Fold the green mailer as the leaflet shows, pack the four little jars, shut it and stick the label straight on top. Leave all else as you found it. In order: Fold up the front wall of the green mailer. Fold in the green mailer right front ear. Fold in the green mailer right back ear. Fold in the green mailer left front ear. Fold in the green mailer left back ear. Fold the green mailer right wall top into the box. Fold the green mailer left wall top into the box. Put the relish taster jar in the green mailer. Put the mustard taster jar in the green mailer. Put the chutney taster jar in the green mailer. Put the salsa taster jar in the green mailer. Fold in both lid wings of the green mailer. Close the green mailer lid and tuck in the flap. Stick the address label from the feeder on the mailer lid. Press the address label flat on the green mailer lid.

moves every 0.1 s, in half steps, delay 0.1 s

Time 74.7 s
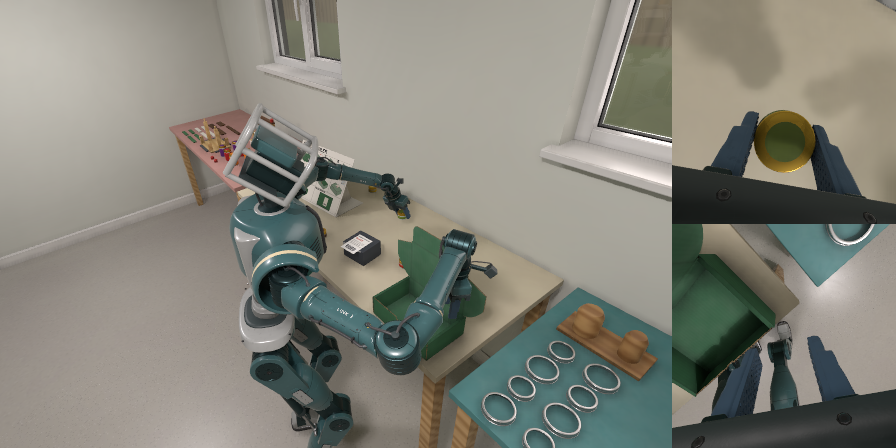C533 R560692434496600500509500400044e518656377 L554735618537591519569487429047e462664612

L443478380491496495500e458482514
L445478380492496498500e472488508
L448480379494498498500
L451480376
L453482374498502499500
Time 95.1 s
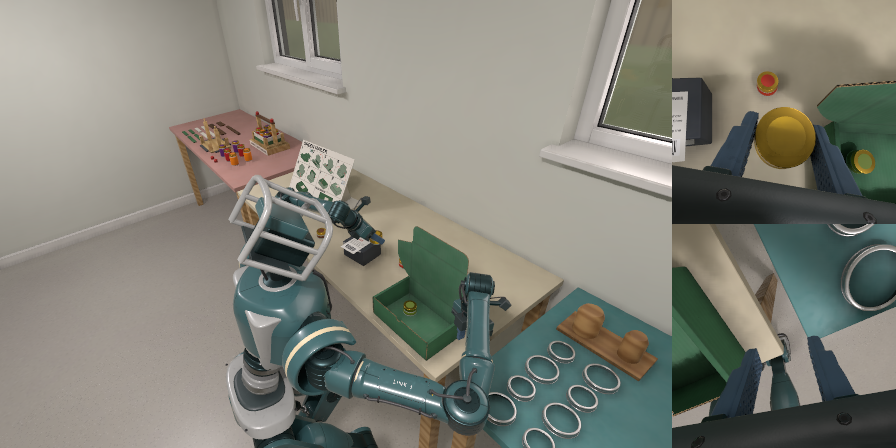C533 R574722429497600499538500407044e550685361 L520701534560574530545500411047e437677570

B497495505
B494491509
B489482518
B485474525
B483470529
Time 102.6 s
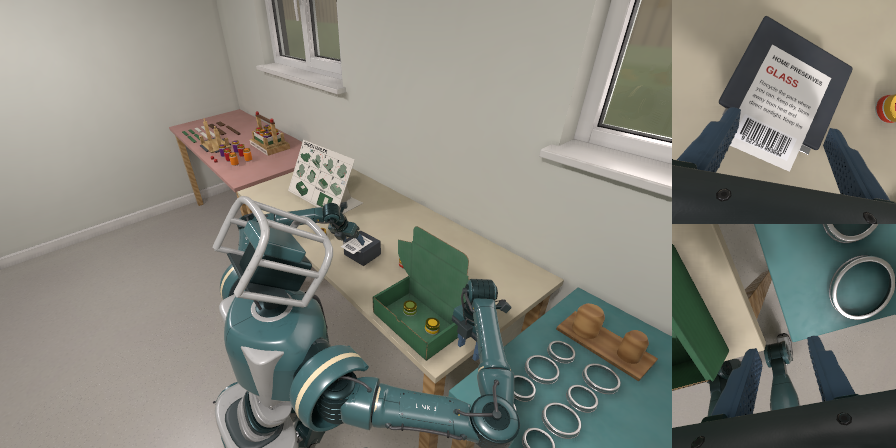C533 R573722424497600498551500414044e560685353 L496729572533587535584489447078e404686542

L426516609493482510500
L424516608492482512500
L423518606492482512500e515496505
L425520606494482513500e527492506
L425522606496482513500e544498507
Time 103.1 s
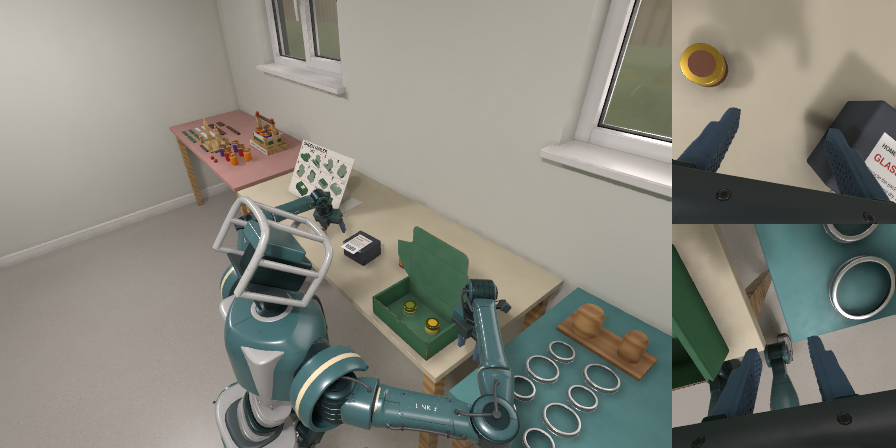C533 R574722424497600498551500414044e560685353 L476733600519593531592493462078e404686541

L428524597496482513500
L454518561497488510500
hold
hold
hold
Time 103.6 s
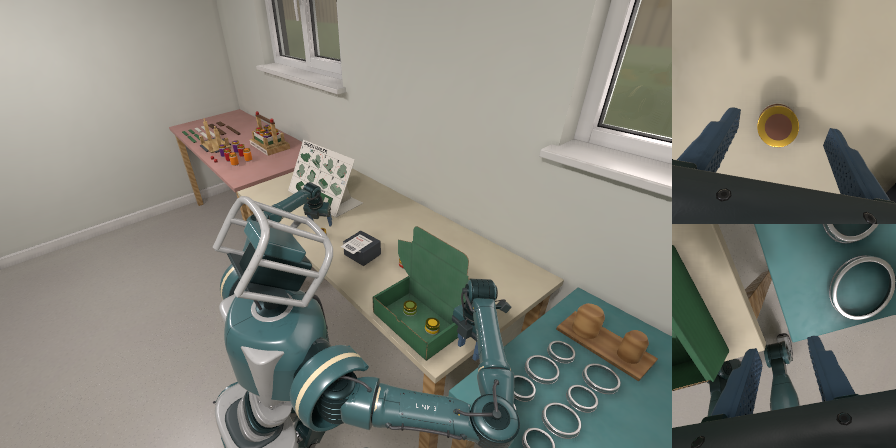C533 R574722424497600498551500414044e560685353 L461738619508595529596500473078e413686543

hold
hold
L502500501
hold
L502500501
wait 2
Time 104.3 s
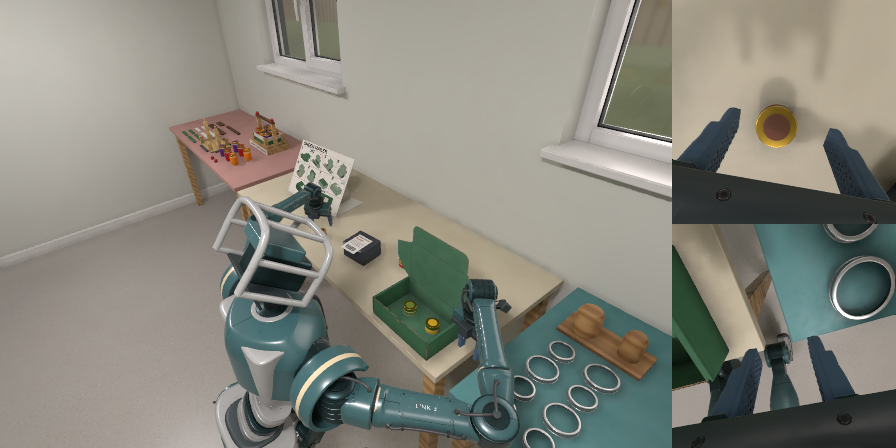C533 R574722424497600498551500414044e560685353 L462737619508595530596500473078e414686543

L497528501
L492558504500500500490
L492576504
L496568501
L499542497
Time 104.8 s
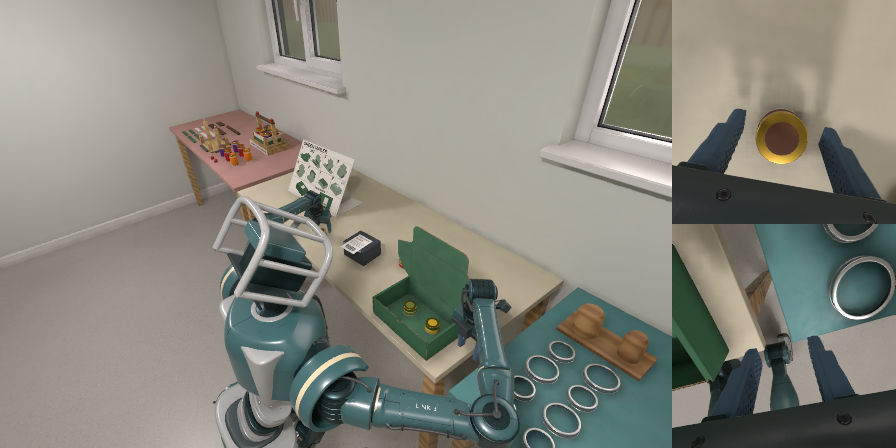C533 R573722424497600498551500414044e560685353 L461749620508595530596501473068e414690543

L500516500
hold
L500500500500500500472
hold
hold
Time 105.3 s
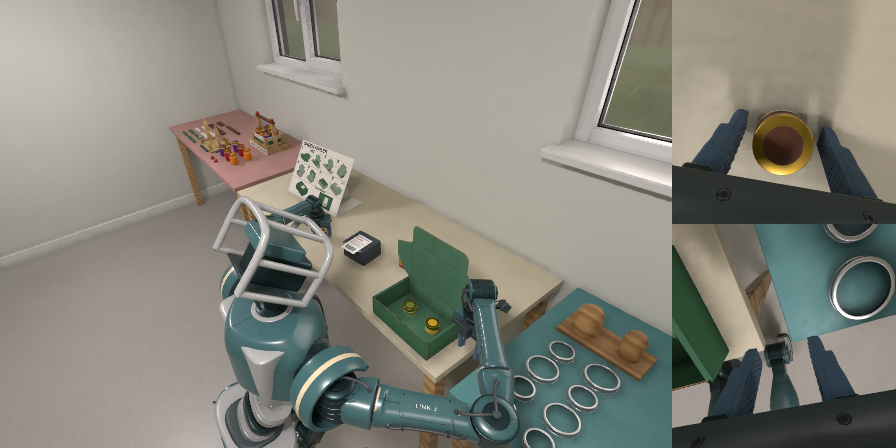C533 R574722424497600498551500414044e560685353 L461752620508595530596500473060e414692543

hold
hold
hold
hold
L500500500500500500490
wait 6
L498500499
hold
hold
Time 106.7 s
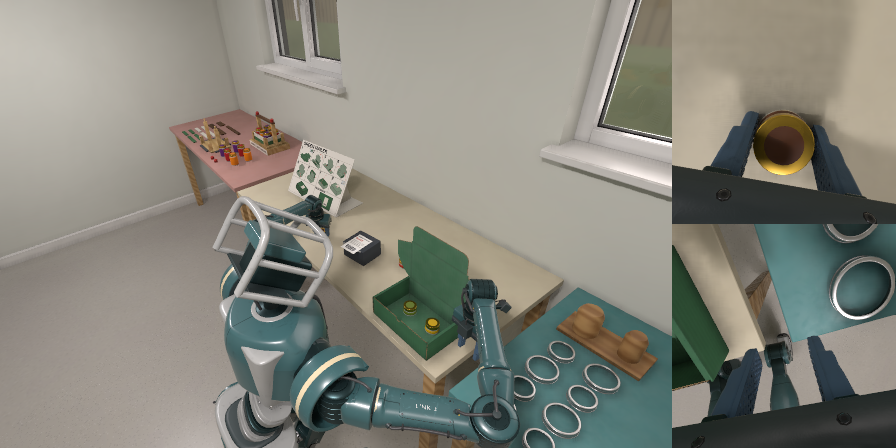C533 R574722424497600498551500414044e560685353 L461752620508595530596500473047e414692543

hold
L504458495
L509418486504502499500
L522410463512504495500
L534432437518506495500
L547450416522506496500
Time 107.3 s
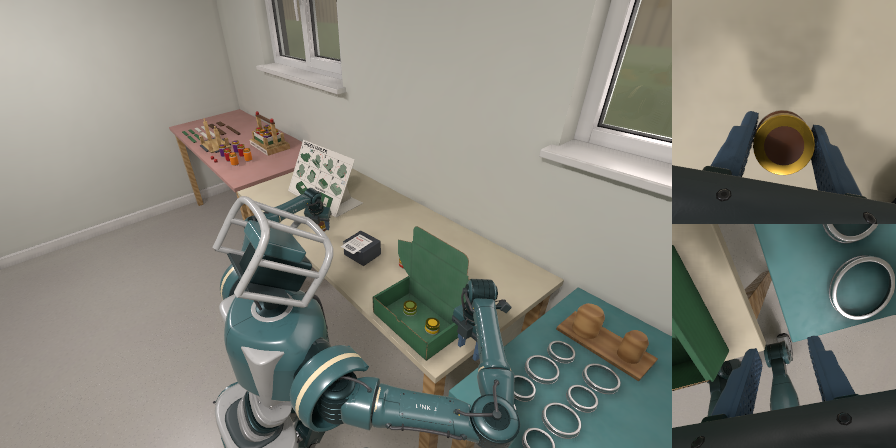C533 R574722424497600498551500414044e560685353 L463740616509594534596500472047e408688542

L557456407522508496500
L561460400520510496500
L561466398518510497500
L562470396515512498500
L565474394513514500500
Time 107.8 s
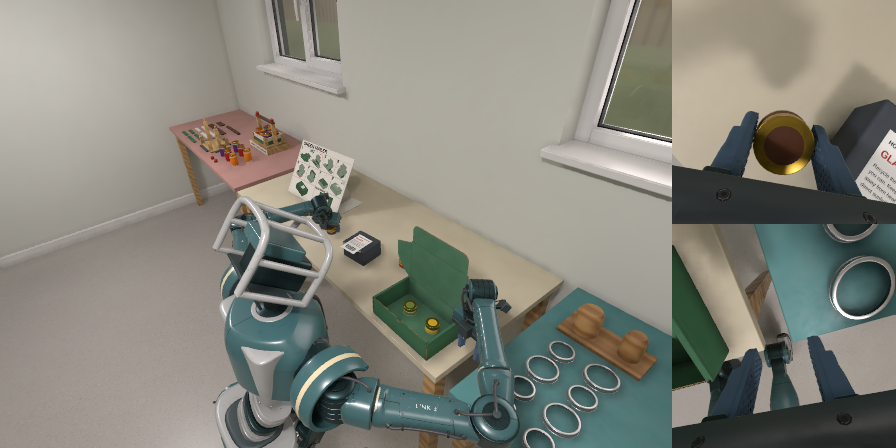C533 R573722424497600498551500414044e560685353 L477729592515585550594504466047e398686540

L565478394510514501500e537492509
L565482394508514502500e549490511
L563486394505514504500e558492508
L563490392503516505500e569492507
L563490392503516505500
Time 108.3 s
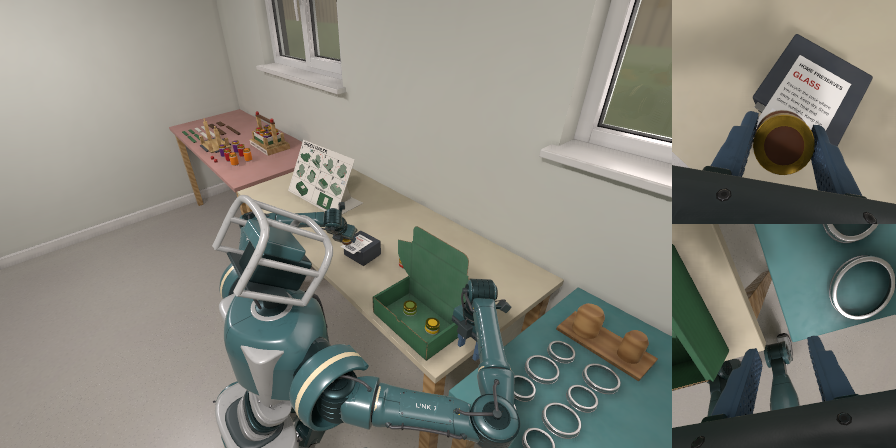C533 R573722424497600498551500414044e560685353 L493723565520581555589509455047e408684542

L564492390501516504500
L562494389498516506500
L562498388496518507500
L561500387493518508500
L559502386491518508500
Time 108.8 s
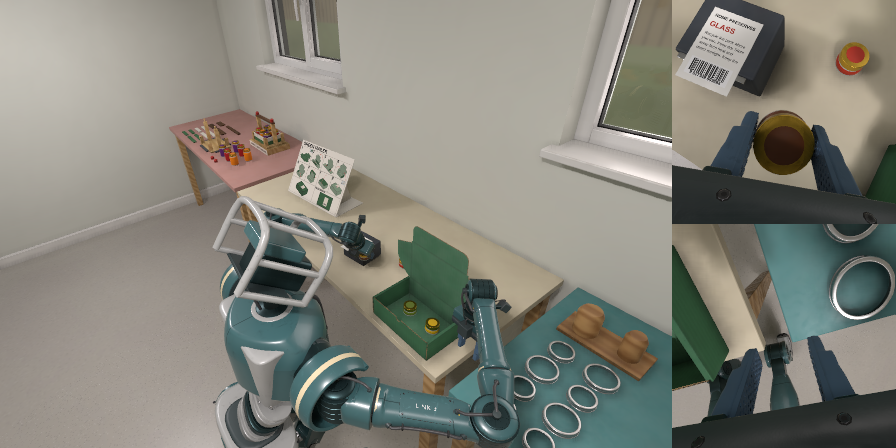C533 R574722424497600498551500414044e560685353 L510722536524582552580513442047e431682542

L559504386487518507500
L557508386485520508500
L555510383482522509500
L554512381479522508500
L550516380473522506500
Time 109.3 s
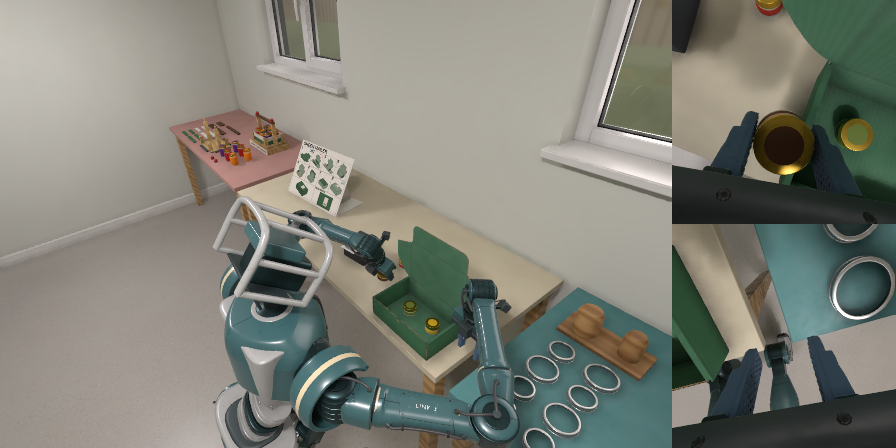C533 R574722424497600498551500414044e560685353 L525723506526589538568512428047e456682534

L545518382471522506500
L528512423480514504500
L512504468491506501500
hold
hold
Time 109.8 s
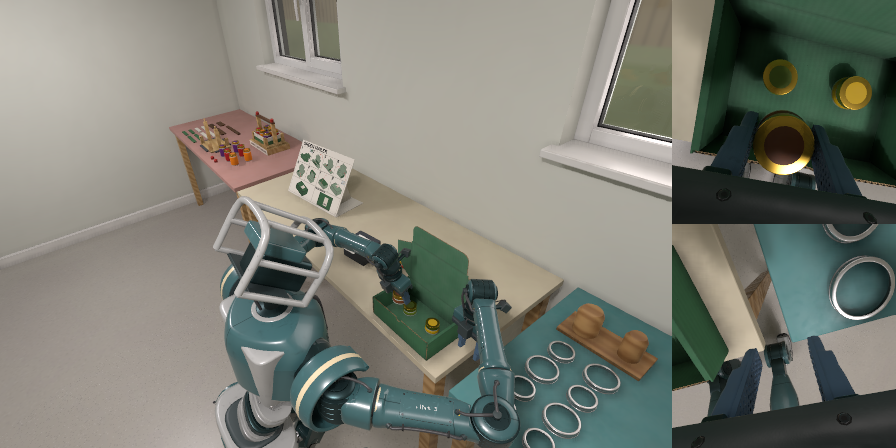C533 R574722424497600498551500414044e560685353 L535726483525595518557500418047e469685525

hold
hold
L499540502
L500582500
L500604500
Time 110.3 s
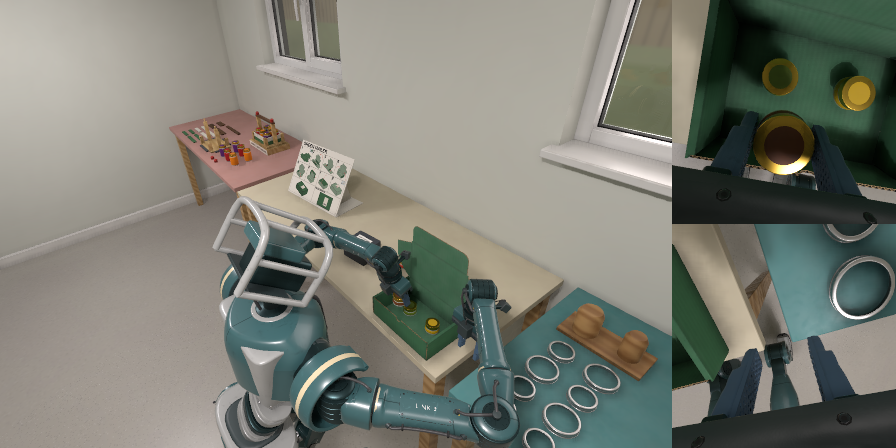C533 R573722424497600498551500414044e560685353 L535732484525595518557500418047e468686526

L500596500
L498566499
L498534499
L500516500
L500514500500500500515
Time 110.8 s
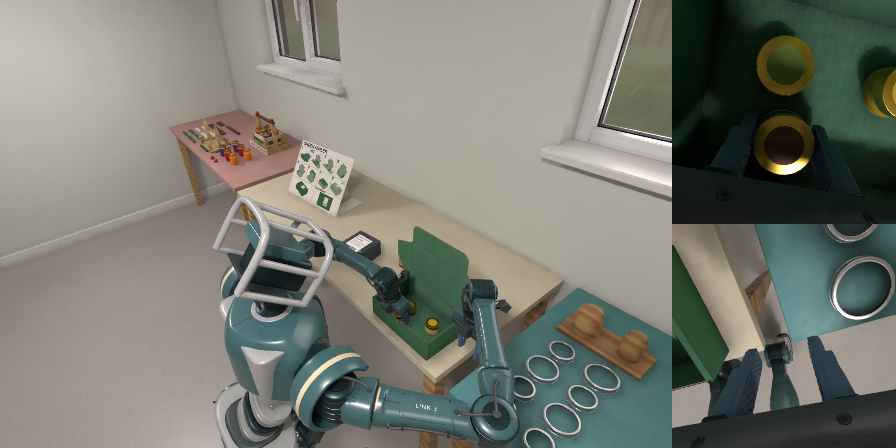C533 R574722424497600498551500414044e560685353 L535749484525595518557500418047e467696525

L501508498
hold
L500500500
hold
hold
L500450500
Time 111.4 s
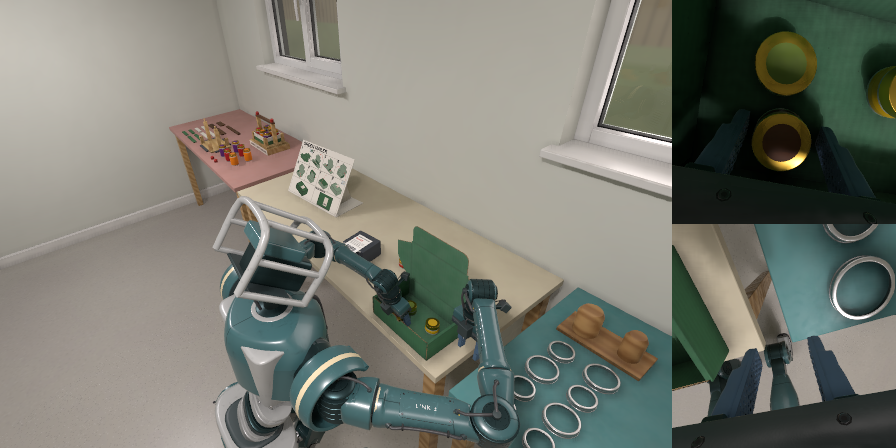C533 R574722424497600498551500414044e560685353 L535751484526595518557500418062e467697525

L500402500
L499388502
L497408510
L494438527502498501500
L489466547504496499503
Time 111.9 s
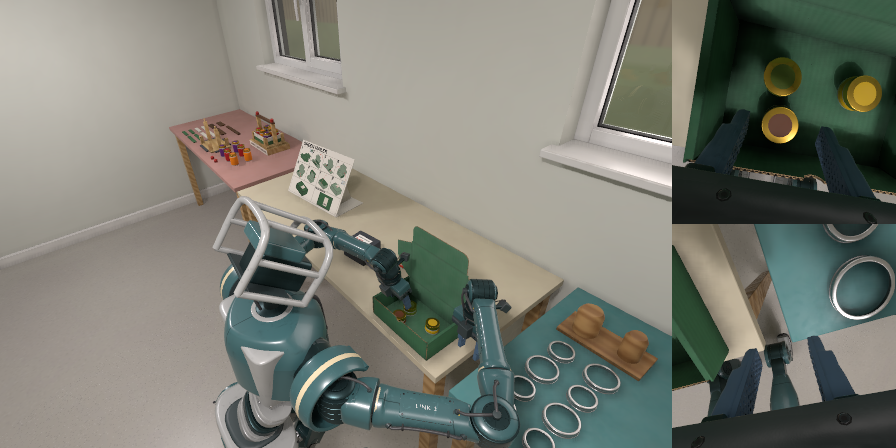C533 R574722424497600498551500414044e560685353 L534729485526595518557500418062e467687526

L482492578507496498500
L475502605508494496505
L471506621509494497500
L470506623509494497503
L474506622508494496500
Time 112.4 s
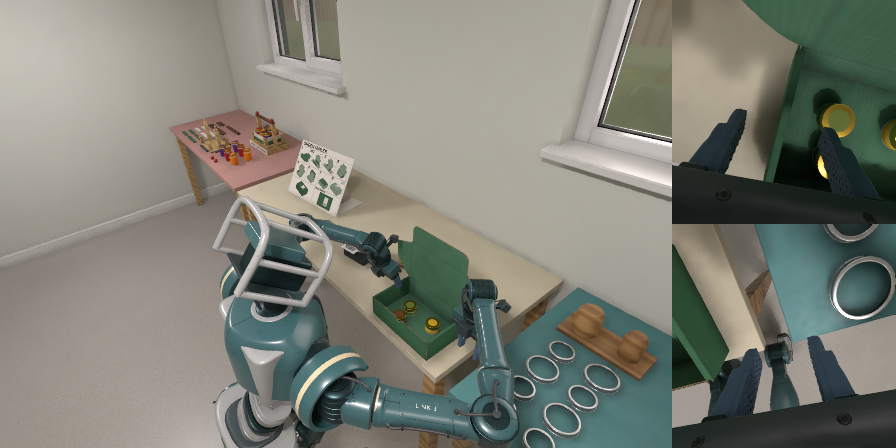C533 R573722424497600498551500414044e560685353 L528727509527593525560504420071e454685535

L479508621508494496504
L485508623507496498500
L491508621504498499505
L507510619
L528514611497500501500
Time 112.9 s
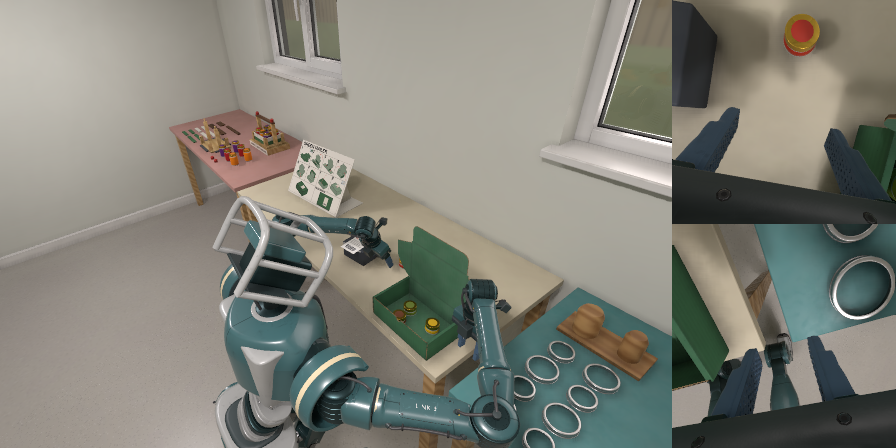C533 R573722424497600498551500414044e560685353 L524729541528591530563506423080e437686541

L560522588493504502500
L588528559488508505500
L599528527487508507500
L597526505488508505500
L575520494492506504500
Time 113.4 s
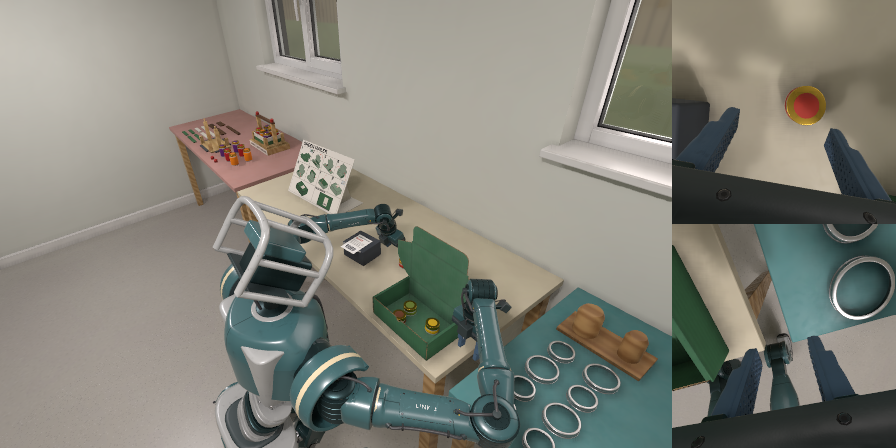C533 R574722424497600498551500414044e560685353 L542735558526594521559502420080e452688536

L540512494
hold
L501498498501500498500
L501500498
hold
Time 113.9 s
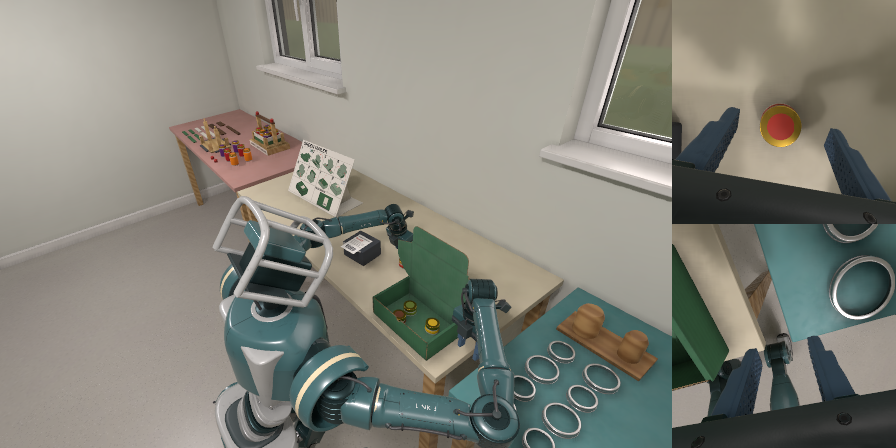C533 R573722424497600498551500414044e560685353 L549737558525595518558500418080e464689529

hold
hold
L503500497
hold
hold
hold
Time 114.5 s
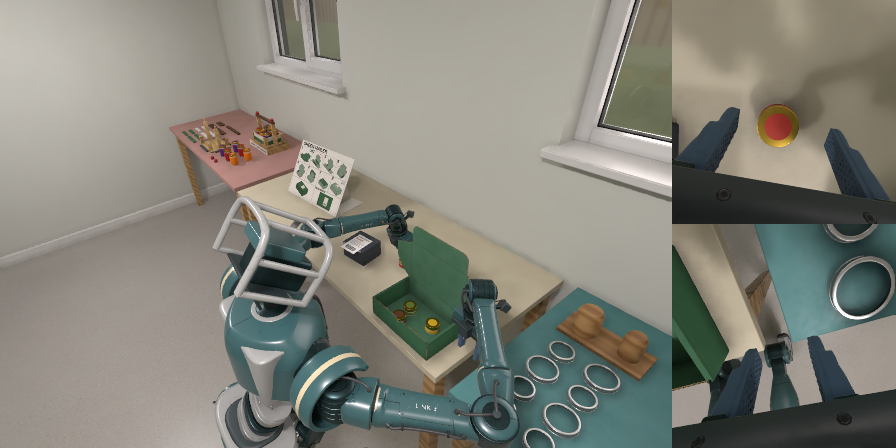C533 R574722424497600498551500414044e560685353 L550738557525595518558500418080e464689529

L499528504
L500558506500500500488
L500574506
L501568503
L500542500
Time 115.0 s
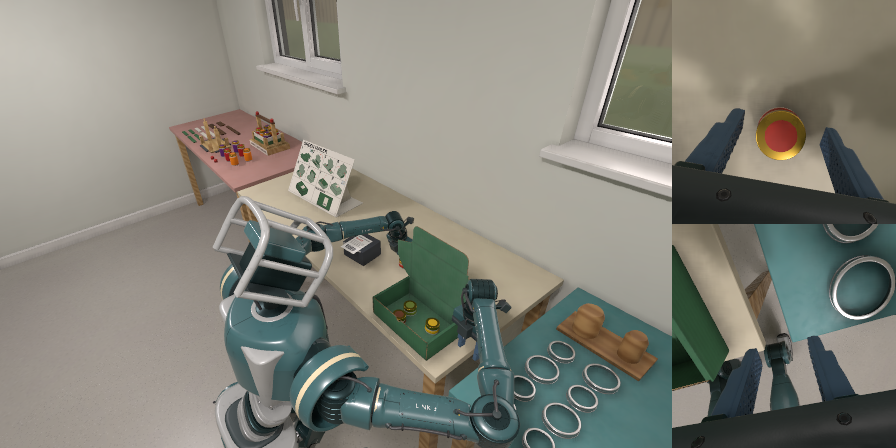C533 R574722424497600498551500414044e560685353 L550747558525595518558500418067e465693528

hold
L500500500
L500500500500500500472
hold
hold
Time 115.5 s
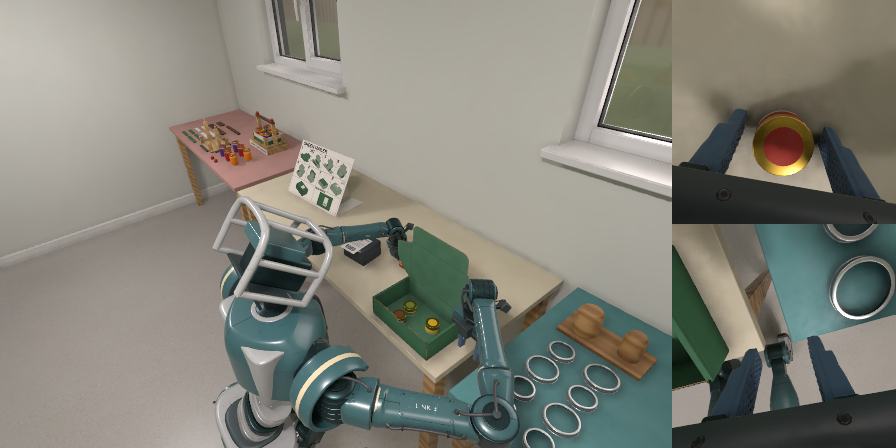C533 R574722424497600498551500414044e560685353 L550752559525595518558500418064e465696527

hold
hold
hold
L500500500498500499491
hold
L500500500500500500500
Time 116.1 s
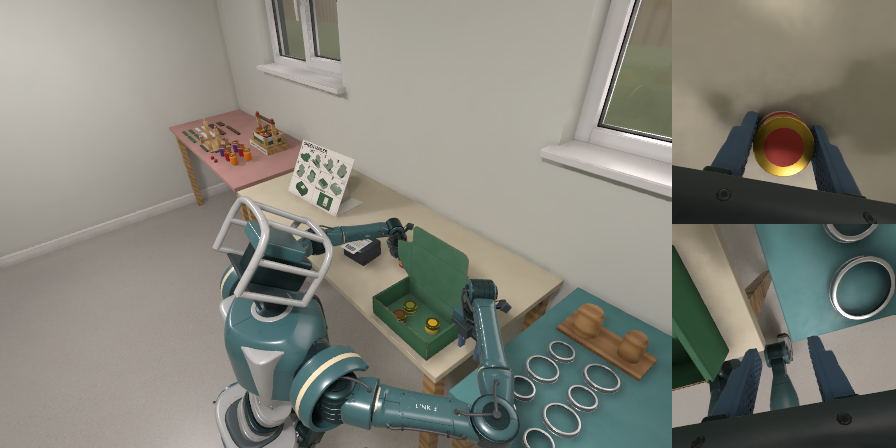C533 R574722424497600498551500414044e560685353 L550752559525595518558500418047e465696527

hold
hold
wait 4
L497500501
hold
hold
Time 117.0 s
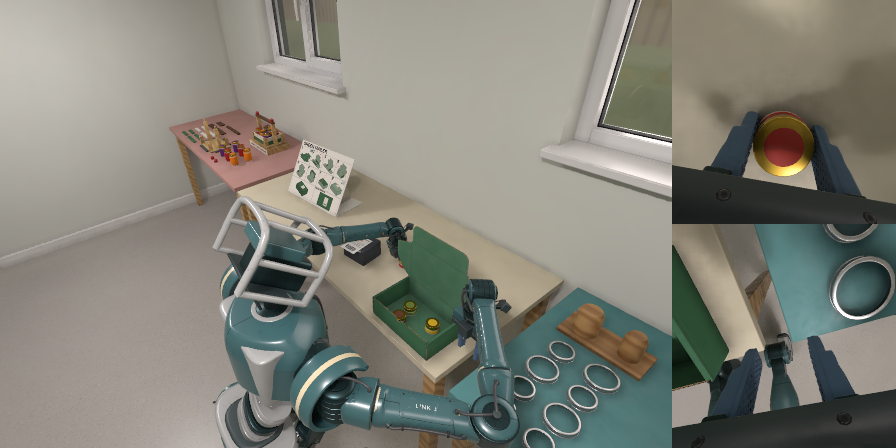C533 R574722424497600498551500414044e560685353 L550752559525595518558500418047e465696527

hold
L496462499
L489428496498498499500
L464426489494492494500
L436452478490488491500
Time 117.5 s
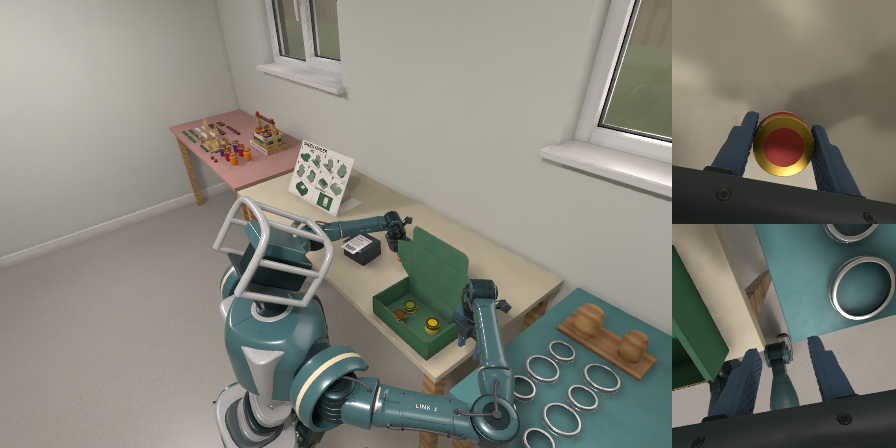C533 R574722424497600498551500414044e560685353 L548743558526595517559499419047e463692529

L413464462485484487500
L407464443482480484500
L421462423481480486500
L446458405483482486500
L480460391487486489500
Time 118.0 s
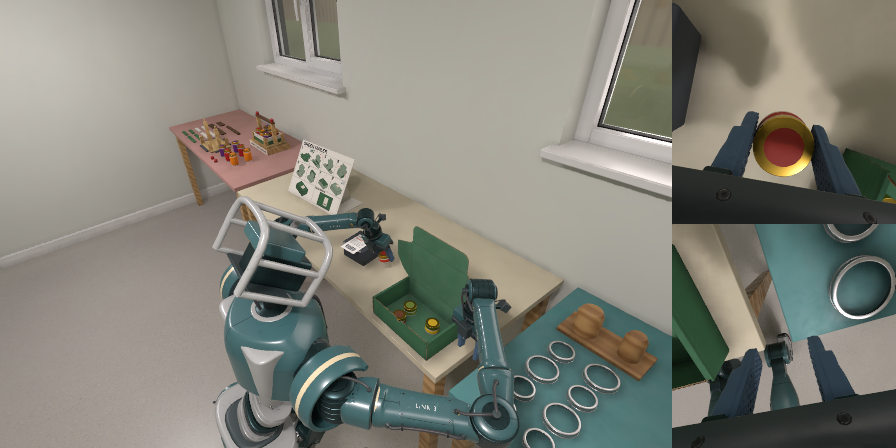C533 R573722424497600498551500414044e560685353 L528733544536593510569481430047e436691541

L505462384492490493500
L529468381
L541472383499502502500
L547480385501506503500
L548486387505508506500
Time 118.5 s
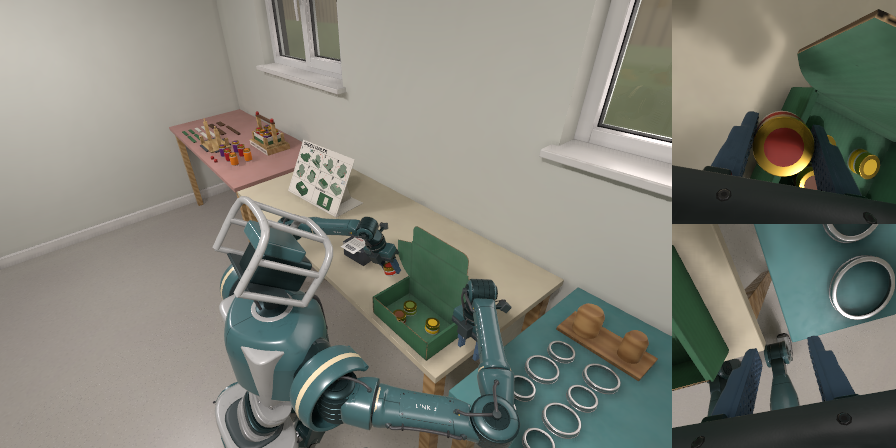C533 R574722424497600498551500414044e560685353 L532725514538592508572476435047e442688539

L548492387508510507500
L544494386510514509500
L538500384512516510500
L532506384513518512500
L522514383517520514500
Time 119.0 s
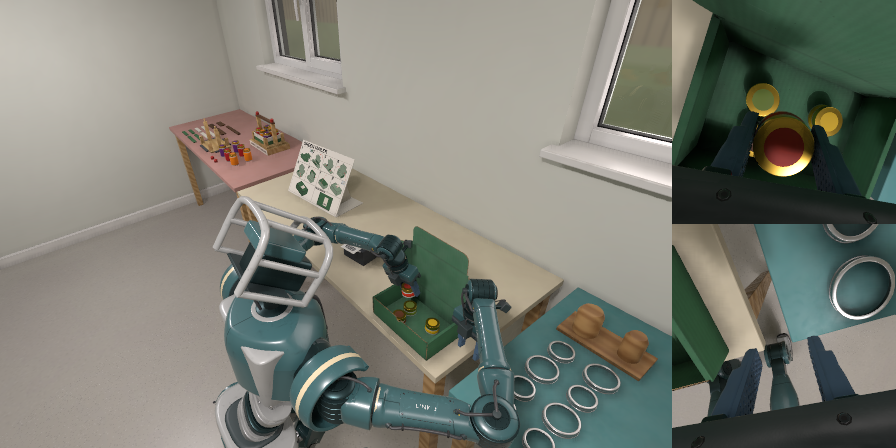C533 R574722424497600498551500414044e560685353 L544724484532594512566488425047e467684526

L514516389517522514500
L506510428510514509500
L502504473
hold
hold
